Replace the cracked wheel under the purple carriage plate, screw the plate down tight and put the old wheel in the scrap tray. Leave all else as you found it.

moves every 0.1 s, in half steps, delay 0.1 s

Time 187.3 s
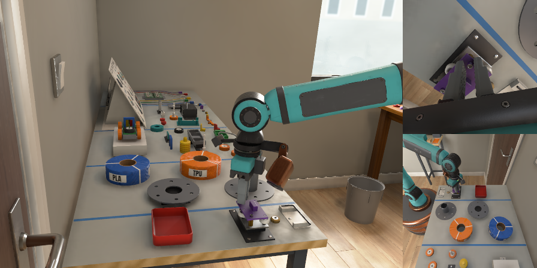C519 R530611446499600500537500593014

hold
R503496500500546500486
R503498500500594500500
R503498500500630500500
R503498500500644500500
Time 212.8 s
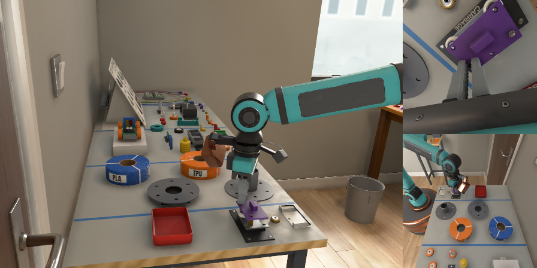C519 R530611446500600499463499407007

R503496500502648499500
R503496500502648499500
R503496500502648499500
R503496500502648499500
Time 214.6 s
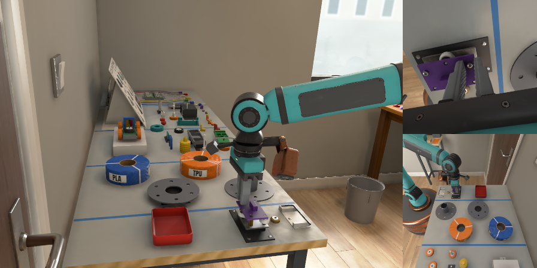C519 R530611446500600500477500597014

R502474499
R504470499500496500500
R510474500497478500500
R519480499496454498500
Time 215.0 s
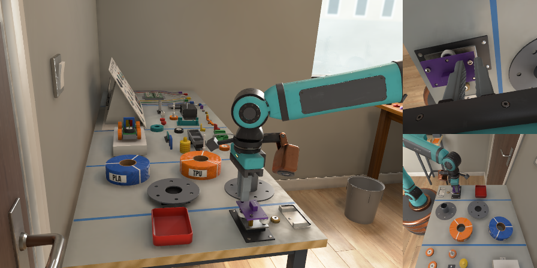C519 R530608446500600500477500597014

R532486500492420496500
R543490499491394494500
R552492500489374491500
R556494499490364490500
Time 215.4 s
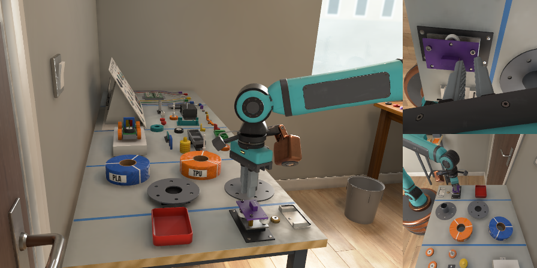C519 R534606446503600497443504582014

R557496501492358486500
R558496503497356485500
R558496505500356483500
R557496508503356483500
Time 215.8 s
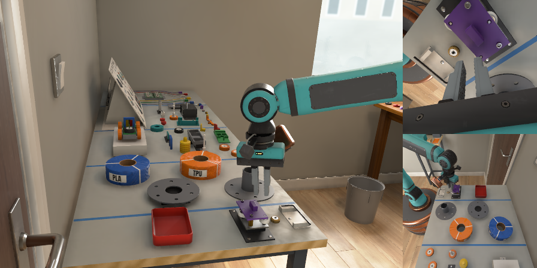C519 R543605446512599498403513519014

R556498509506358484500
R553500509508358487500
R550500508511358487500
R549500510513356491500
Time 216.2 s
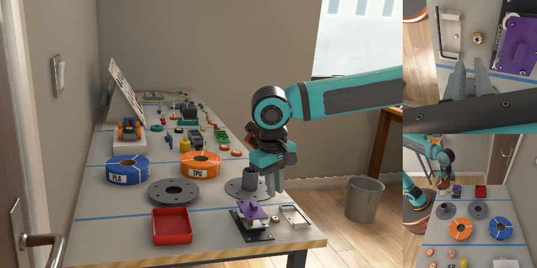C519 R551605447517598513420521444014

R546500509515356494500
R545500508517358496500
R543502506517358500500
R541504503517360503500
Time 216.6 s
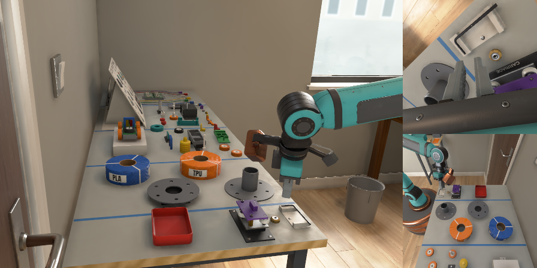C519 R559606449504595530486530406014

R537504501515366507500
R535504497513374508500
R532506497511384509500
R529506496510394510500
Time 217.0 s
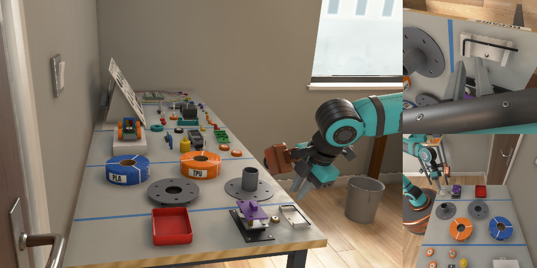C519 R565607449478593531553538424014

R528508495507402510500
R525508494505408511500
R524510493504412509500
R521512492503416510500
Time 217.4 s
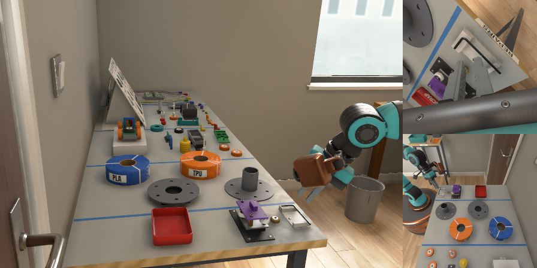C519 R569609448459590516583544467014

R519514492501422509500
R514514492501432509500
R508512494500448507500
R505506497501468504500
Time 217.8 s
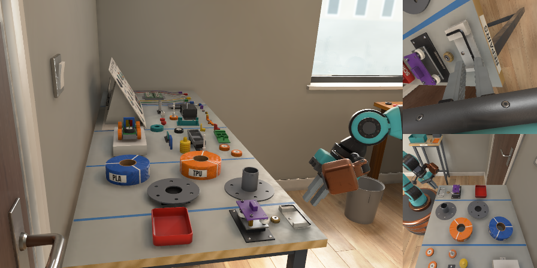C519 R572611447451587497587549506014

hold
R503500500500494500500
hold
hold
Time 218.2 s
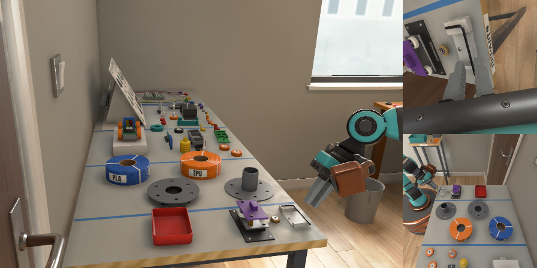C519 R573612446451586490584551518014

hold
hold
R502498499 B500499500
R503498493 B500497500
R502498489 B500495500
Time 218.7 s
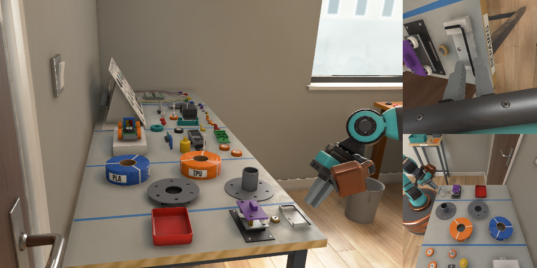C519 R573612446451586489584550518014

R503500483 B500492500
R504500478 B500490500
R506498474 B500488500
R507498468 B500487500
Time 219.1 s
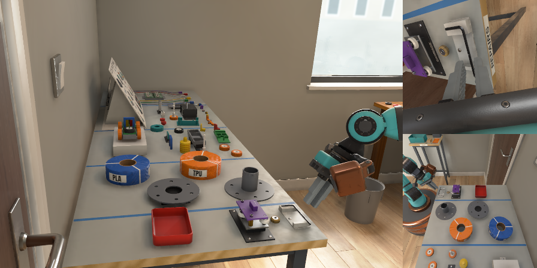C519 R573612447451586490584550518014

R506498464 B500485500
R507498461 B500485500
R507498461 B501484500
R507498461 B501484500
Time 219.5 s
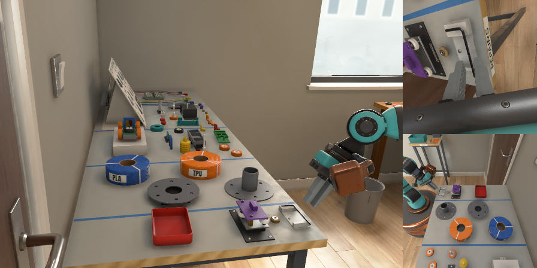C519 R573612447451586490584550518014

R505498462 B500485500
R505498462 B500486500
R506498464 B500487500
R505498469 B500489500
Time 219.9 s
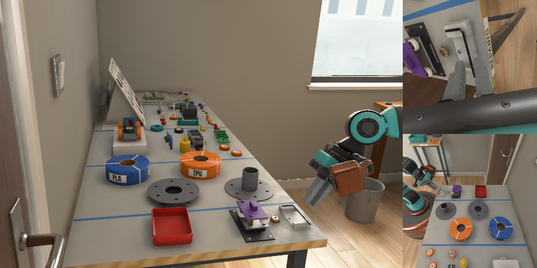C519 R573612447451586490585550518014

R504498475 B500491500
R503498480 B500493500
R502498486 B500495500
hold
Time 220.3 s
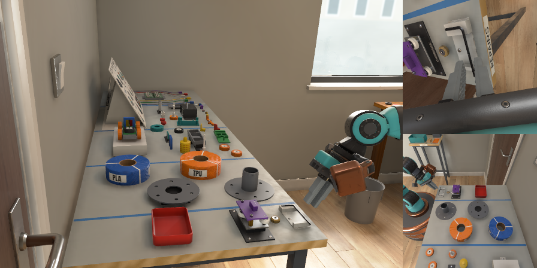C519 R573612447451586490584550518014

hold
hold
hold
hold
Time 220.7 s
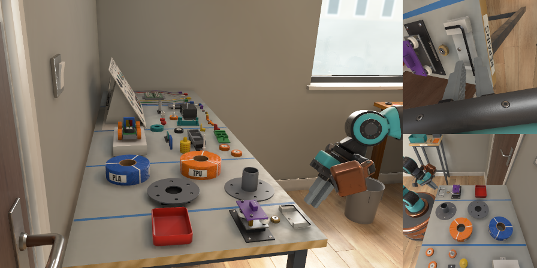C519 R573612446451586490584550518014

R496506498
R490516497
R484528494
R478536493
R481534494
